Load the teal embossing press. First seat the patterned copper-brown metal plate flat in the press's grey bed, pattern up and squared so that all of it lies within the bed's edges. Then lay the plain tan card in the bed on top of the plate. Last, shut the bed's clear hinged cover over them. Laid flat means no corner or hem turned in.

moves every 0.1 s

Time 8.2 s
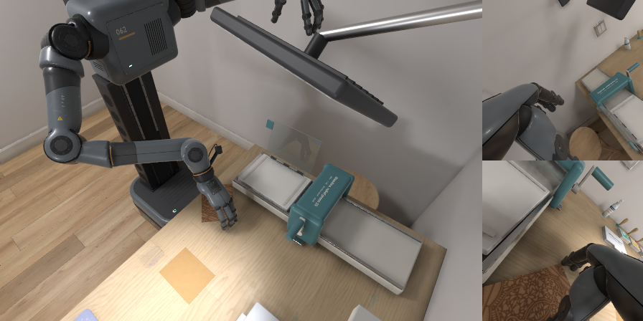C548 R478694373492600502566507425096t517487622i529605624m506610624r482607621e375634385 L533576446500600499423500563096t517513622i529394623m506393625r482393621e514576540

R484503519e487499499
R484503519501498501500i500502499m500495501
R485503517
R487503514m500495501
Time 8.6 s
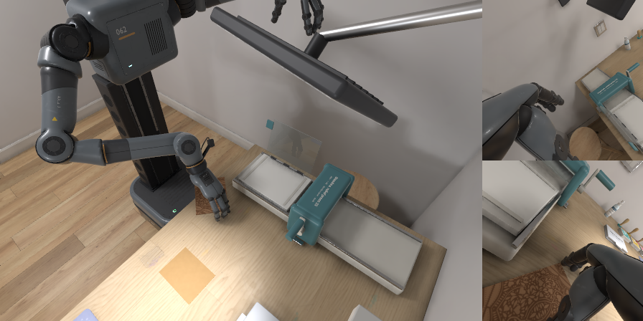C548 R473694381492600501568507427096t517487622i529605624m506608624r482607621e370634385 L533576446500600499423500563096t517513622i529394623m506393625r482393621e514576540

R494503506
R501503499m500496502
R505502495m500496502
R505499494i500503499
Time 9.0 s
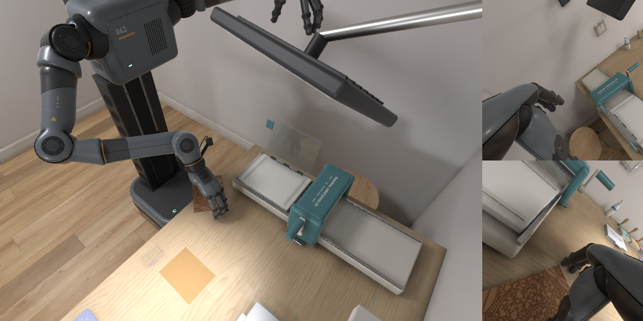C548 R472693381492600502568507427096t517487622i529604624m506603625r482607621e370634385 L533576446500600499423500563096t517513622i529394623m506393625r482393621e514576540

R504489495
R503480496i500502499m500503499
R502483498m500503499
Rm500503499
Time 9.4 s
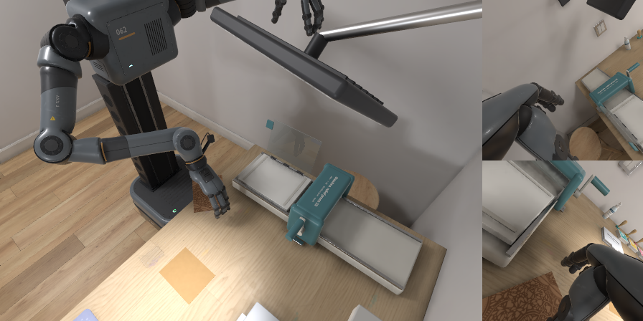C548 R474688380491600503568508427096t517487622i529603624m506605625r482607621e371632384 L533576446500600499423500563096t517513622i529394623m506393625r482393621e514576540

hold
R500500500
R499498501t500503501i500499500m500498500r500497500
R495490506498500498500t500508502i499494500m500492500r501492500
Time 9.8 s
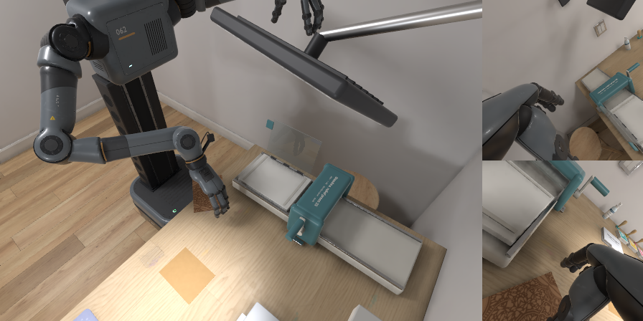C548 R473687380491600503568508427096t517488622i529601625m506606625r482606621e371632384 L533576446500600499423500563096t517513622i529394623m506393625r482393621e514576540

R490483512495500495500t500511502i499490500m500489500r501488500
R483487521491500491500t500511501m500489500r501488500e477501502
R476497528489500489500t500511500i499492499m500489500r501488500e470505507
R473502532488500487500t500509500i499491500m500488500r501488500e468508513
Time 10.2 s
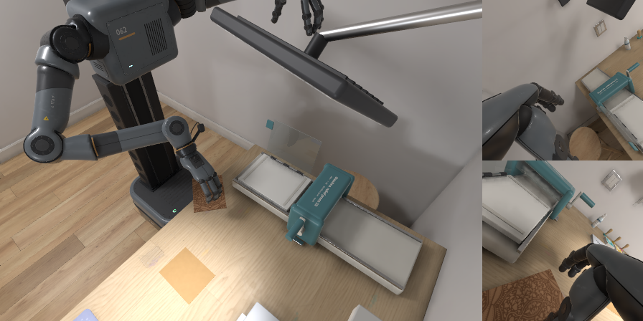C548 R467682387502600491568492427072t517502624i527590625m506592625r483591621e362633385 L533576446500600499423500563096t517513622i529394623m506393625r482393621e514576540

R472502533487500486500t500510500i499490500m500488500r501488500e469509516
R473502533487501486500t500510500i499489500m500488500r501488500e472510517
R473503533487501486500t500509500i499489500m500488500r501488500e475510518
R473503534487500486500t500509500i499488500m500487500r501488500e478509518
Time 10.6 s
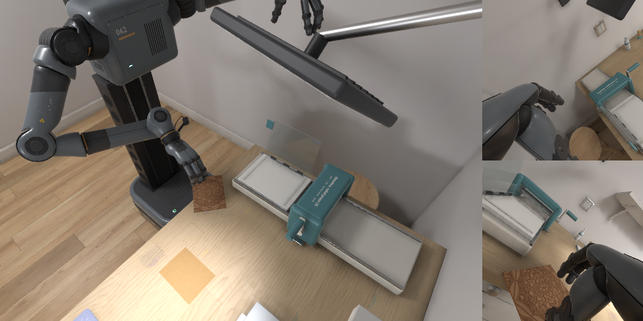C548 R457682401522593472562464430046t517514624i526576625m506576625r485575621e349637392 L533576446500600499423500563096t517513622i529394623m506393625r482393621e514576540

R474504533487500487500t500509500i499494500m500493500r500495500e482508517
R479506527487500487500t500510499i499494499m500494499r500495500e488508516
R484509520486500486500t500503499i500495499e494509514
R491513511486500487500t501515496i499488497m500493498e501510511
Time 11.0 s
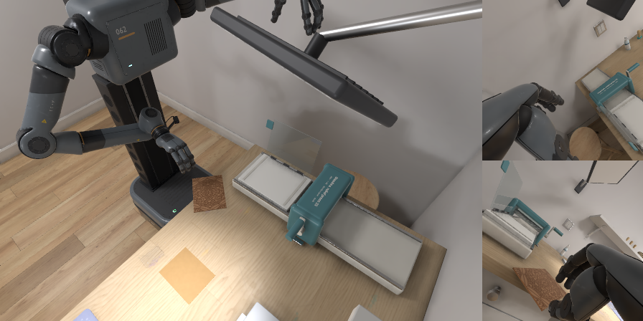C548 R448684412539580454553440440026t517524623i525567624m506567624r486567621e344640399 L533576446500600499423500563096t517513622i529394623m506393625r482393621e514576540

R496516505486500487500t500503500i500499500m500499500e506511509
R499517502486500488500t500500501i500502501e510511508
R500516501486500488500t501511498i500496499m500497500
R500516500486500488500t500499501i500502501m500501501
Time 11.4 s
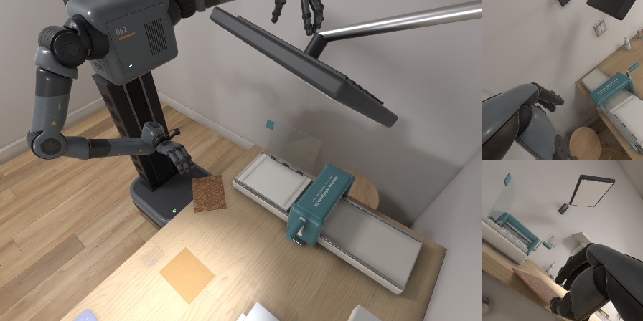C548 R448690413552559439539420455017t518530623i525563624m506565624r486566621e348645403 L533576446500600499423500563096t517513622i529394623m506393625r482393621e514576540

R499517500486499488500t499497501i500503501
R500517499487499488500
R503515497488500488500i500502500m500501500
R508510491491500492500
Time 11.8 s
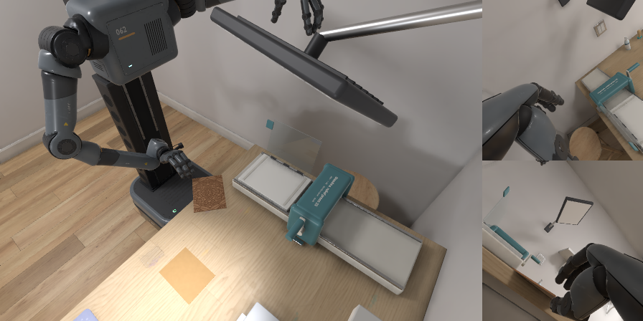C548 R448696412562535430523406473021t517528624i525566625m506566625r486566621e355651408 L533576446500600499423500563096t517513622i529394623m506393625r482393621e514576540

R513505485496500497500
R515502483
R515500483
R514500484
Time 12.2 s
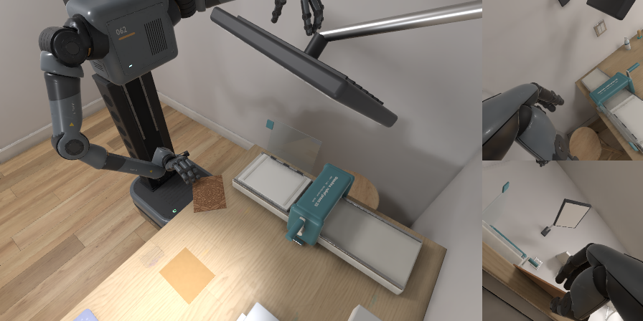C548 R454697405563531428521405477022t517528624i525566625m506566625r486566621e360652407 L533576446500600499423500563096t517513622i529394623m506393625r482393621e514576540

R513501485
R509500491
hold
hold
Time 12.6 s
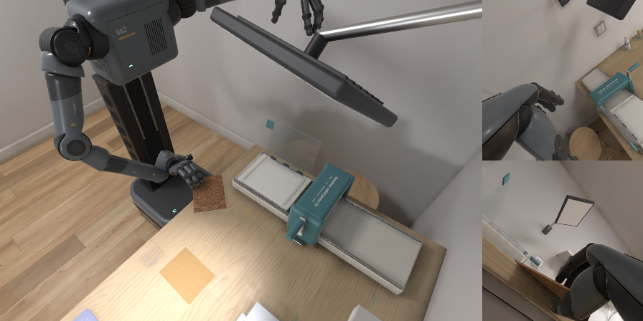C548 R458697401562531428521405477022t517528624i525566625m506566625r486566621e362651406 L533576446500600499423500563096t517513622i529394623m506393625r482393621e514576540

hold
hold
Rt500504500i500497500m500497500r500497500
Rt500506500i500495500m500495500r500495500
Rt500506500i499495500m500495500r500494500
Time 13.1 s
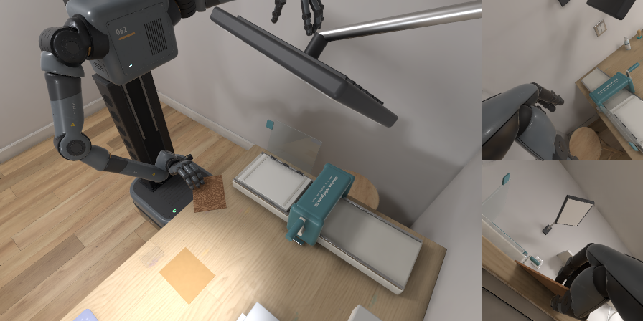C548 R458697401562531428521405477014t517532624i525563625m506562625r486563621e362651406 L533576446500600499423500563096t517513622i529394623m506393625r482393621e514576540

Rt500505500i499494500m500494500r501494500
Rt500505500i499494500m500495500r501494500
Rt500505500i499494500m500494500r501494500
Rt500505500i499494500m500494500r501494500
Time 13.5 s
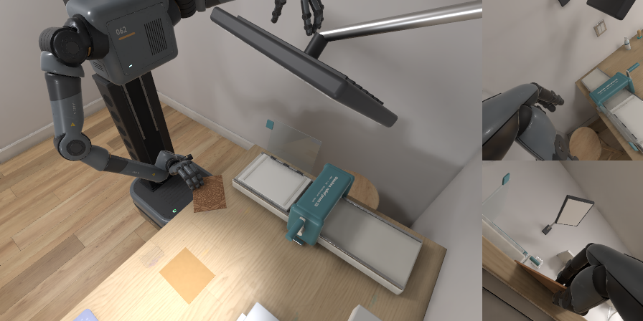C548 R458697401562531428521405477003t517537624i524556625m506556625r487555621e362651406 L533576446500600499423500563096t517513622i529394623m506393625r482393621e514576540

Rt500501500m500494500
Rt502516494i499491496m500496497r500495499
Rt504531485i499483492m500493495r500495498
Rt506541476i498477487m500489493r501493497
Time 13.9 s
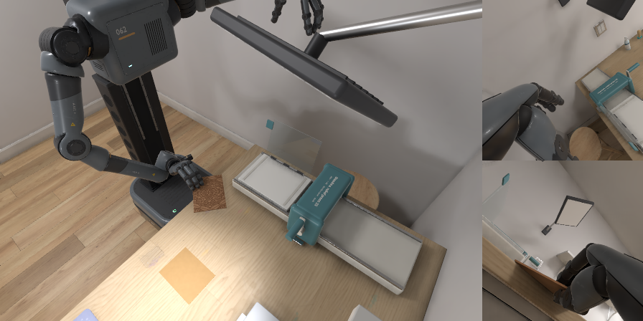C548 R458697401562531428521405477000t516540623i524554625m506555624r487553622e362651406 L533576446500600499423500563096t517513622i529394623m506393625r482393621e514576540

Rt506538478
Ri498476487m500488493r501492496
hold
Rm500488494
R500499500
R501489499
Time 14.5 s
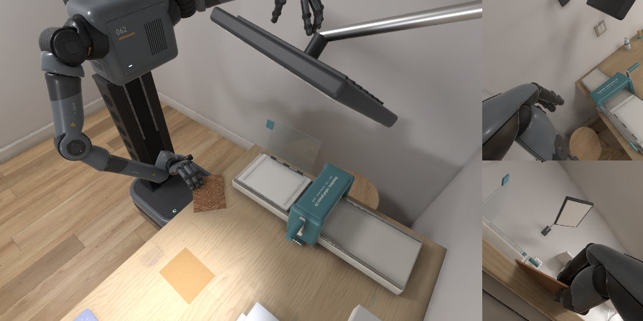C548 R458696401563530428521405478000t516540623i524554625m506554624r487553621e362651406 L533576446500600499423500563096t517513622i529394623m506393625r482393621e514576540

R502477498
R503464497e491488483
R504455497e491485480
R506450497e491483480
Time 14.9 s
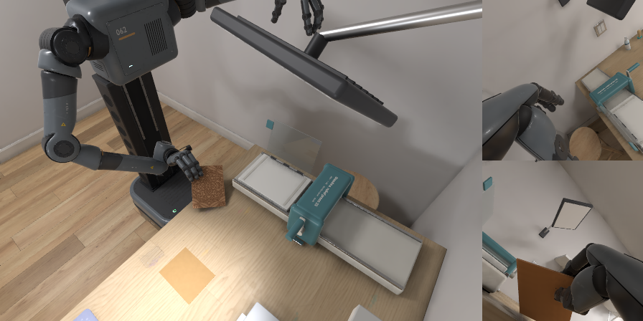C548 R459680400562532429521405476000t517542622i524555625m506554624r487552621e358646400 L533576446500600499423500563096t517513622i529394623m506393625r482393621e514576540

R508450496500498500500
R518459495498493500500
R529471495497487500500
R535483494497483500500t506535480i498474486r500494497
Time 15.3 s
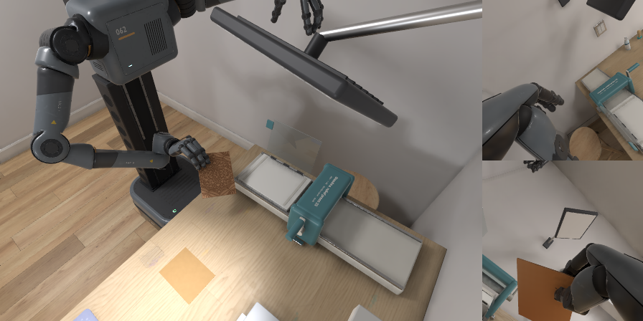C548 R469665398571531437525405482000t517542622i524555625m506554624r487552621e358639391 L533576446500600499423500563096t517513622i529394623m506393625r482393621e514576540

R537491494497481500500
R537495494497481501500
R537494494497481501500
R537494495498481501500
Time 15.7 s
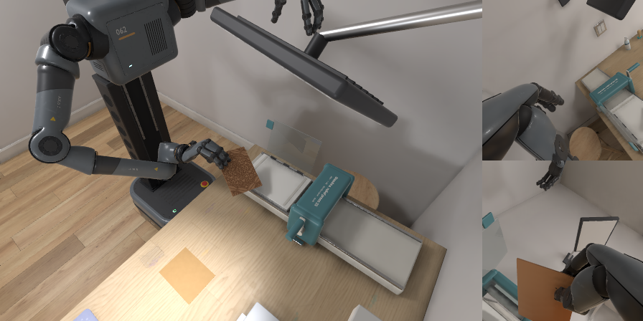C548 R485662396585529457530405493000t517542622i524555625m506554624r487552621e365632384 L533576446500600499423500563096t517513622i529394623m506393625r482393621e514576540

R537494494498482501500e526479484
R535495494498483502500
R532495494498484502500
R526496496498486501500
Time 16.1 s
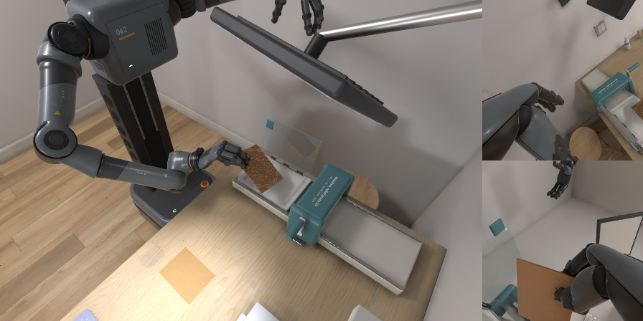C548 R500660394593530478532405504000t517542622i524555625m506554624r487552621e376624378 L533576446500600499423500563096t517513622i529394623m506393625r482393621e514576540

R519496497498490500500
R510498499499495500500
R503499500
Rt507534481
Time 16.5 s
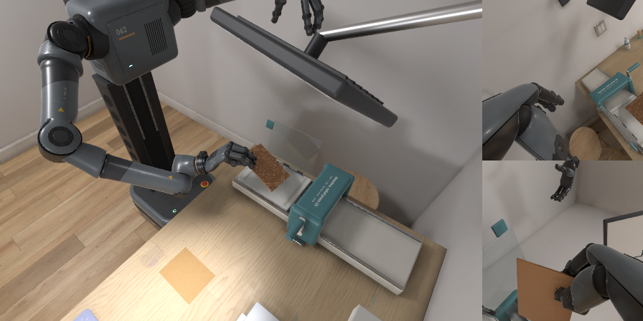C548 R504659394594530484532405508000t517542622i524555625m506554624r487552621e381621377 L533576446500600499423500563096t517513622i529394623m506393625r482393621e514576540

R499499500500500500500
R501501500
R509510501500497500500
R515519502500495500500
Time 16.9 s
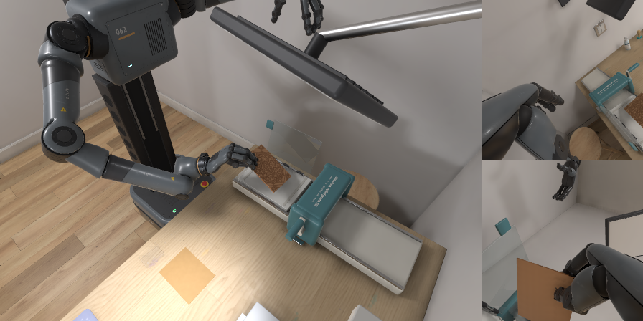C548 R506662394594530487532406509000t517542622i524555625m506554624r487552621e383622377 L533576446500600499423500563096t517513622i529394623m506393625r482393621e514576540

R514522502502497501500
R508521501504499502500
R503519500506500503500
R501516499507501503500
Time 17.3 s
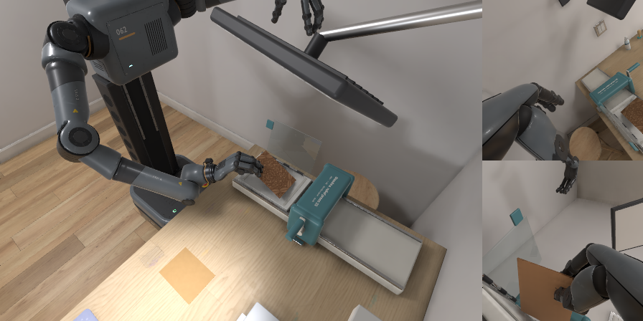C548 R510671394594534491534406503000t517542622i524555625m506554624r487552621e389625381 L533576446500600499423500563096t517513622i529394623m506393625r482393621e514576540

R500515500507501503500
R500514500506501502500
R500509500503500502500
R500503500501500501500
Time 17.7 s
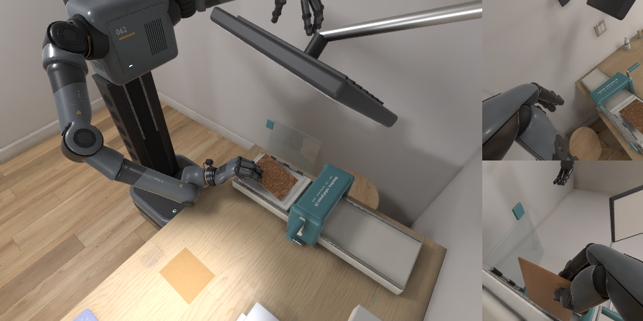C548 R510676395593537492537407496000t517541623i524555625m506553624r487551620e390628383 L533576446500600499423500563096t517513622i529394623m506393625r482393621e514576540

hold
R500500500
hold
R502500502
R504500504500501501500
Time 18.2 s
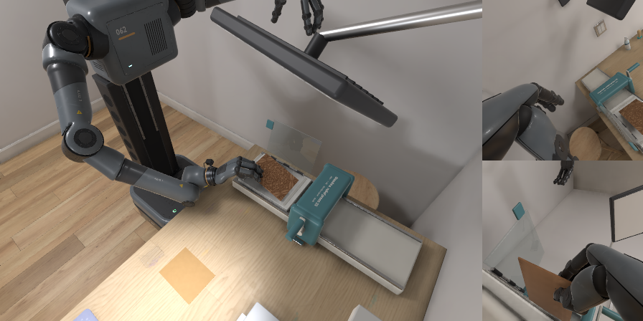C548 R510676395593537492536407496000t517541623i524555625m506553624r487551620e390628383 L533576446500600499423500563096t517513622i529394623m506393625r482393621e514576540

R506500505
R505500505500501501500
R503500503500501500500t505535481i498474486m500489494r500496498
R501500501
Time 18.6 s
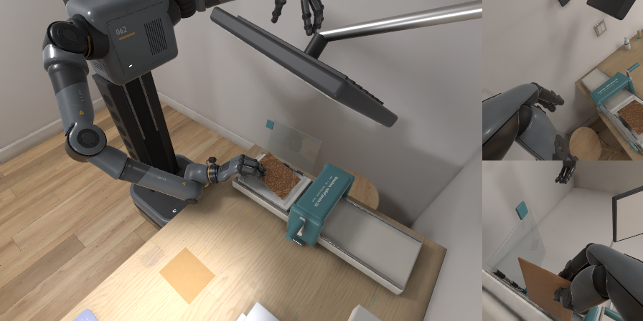C548 R512676397592537491537407495000t517541623i524555625m506553624r487550620e391629384 L533576446500600499423500563096t517513622i529394623m506393625r482393621e514576540

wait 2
Rt504528486i498480490m500492495r500497499
Rt501510497i499493498m500497499r500499500
Rt500499500i500501500m500501500r500501500
Rt500499500i500501500m500501500r500501500
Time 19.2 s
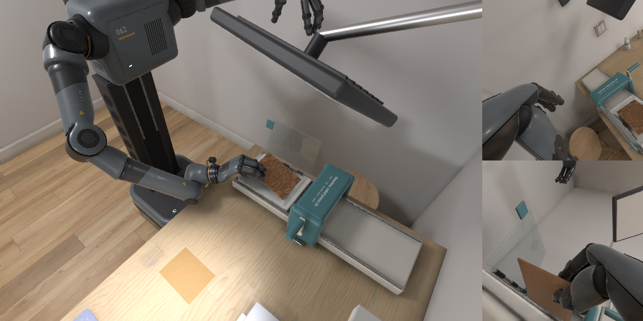C548 R512676396592537491537407495000t517538623i524556625m506554624r487551621e391629384 L533576446500600499423500563096t517513622i529394623m506393625r482393621e514576540

Rt500499500i500502500m500502500r500502500
Rt500499500i500502500m500502500r500503500
Rt500495500i501505500m500506500r499507500
Rt500490499i501508499m500509500r499509500
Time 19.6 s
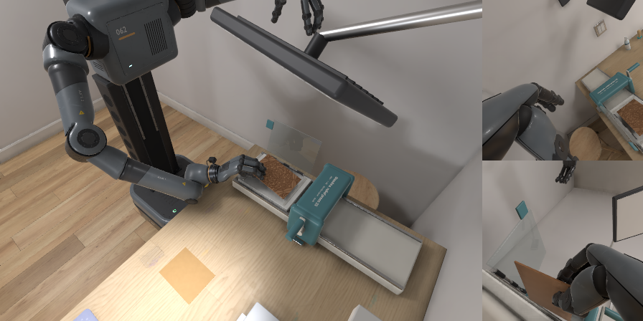C548 R512676396592537491537407495009t517534624i525560625m506559624r487557620e391629384 L533576446500600499423500563096t517513622i529394623m506393625r482393621e514576540

Rt500490499r499510500
Rt500492499i500504500
Rt500496500
Rm500501500
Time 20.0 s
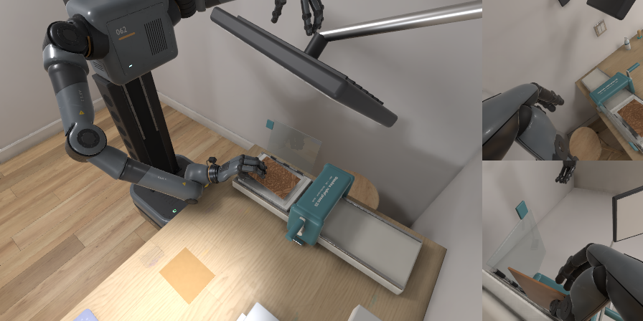C548 R512676396592537491537407495025t517523623i525565625m506565624r486565620e391629384 L533576446500600499423500563096t517513622i529394623m506393625r482393621e514576540

Rt500501500
Rt501503500
Rt501504500
Rt501505500
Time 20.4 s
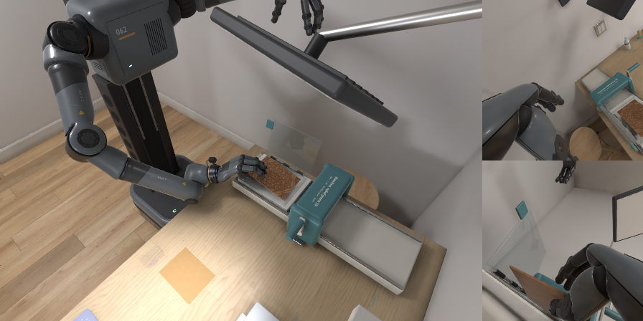C548 R512676396592537491537407495023t517525623i525565625m506565624r486565620e391629384 L533576446500600499423500563096t517513622i529394623m506393625r482393621e514576540

hold
R500500500500500501500t500504500
R500500501500500504500
R501500501500501507500
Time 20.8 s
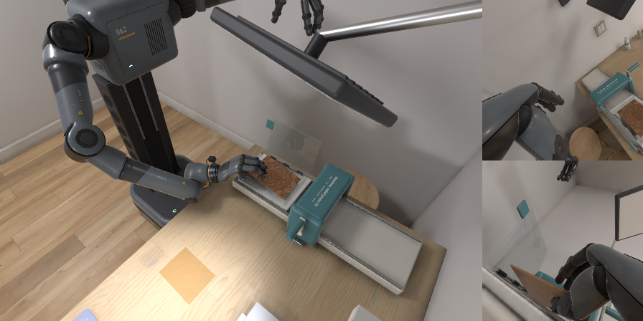C548 R512676397591541491540409495020t517529623i525565625m506565624r486565620e391629384 L533576446500600499423500563096t517513622i529394623m506393625r482393621e514576540

R500500501501501508500
R500500501501501508500
R500500501500500508500t499501500
R499500502500500507500
